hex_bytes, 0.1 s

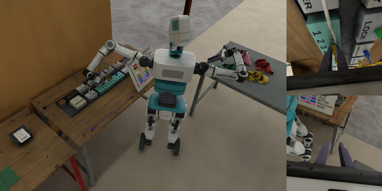R 688 1274 1725, -72 65 24, 32 0 95, 31. L -310 1430 1534, 37 81 46, -77 0 63, 14. Base. Camera 1496, 3 72 70, 100 -5 0

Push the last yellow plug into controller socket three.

800800800800800800C1F8018008007F77EF802C62800800800
